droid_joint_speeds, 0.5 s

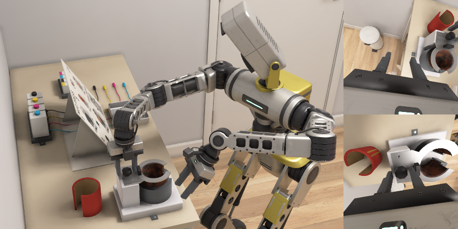R joints 87 16 -65 53 -107 107 145, 584 -154 161, 0 0 -100, -93 37 0, 44. L joints -62 147 69 101 -92 54 45, 542 74 205, 52 -26 -82, -44 -90 0, 52. Torso joints 321. Base. Camera 1419 961 1355, -56 -60 -57, -73 68 1

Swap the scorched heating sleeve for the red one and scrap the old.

[0.00, 0.00, 0.00, 0.00, 0.00, 0.00, 0.04, 0.96, 0.00, 0.00, 0.00, 0.00, 0.00, 0.00, 0.00, 0.53, 0.000, 0.000, 0.000, 0.000]
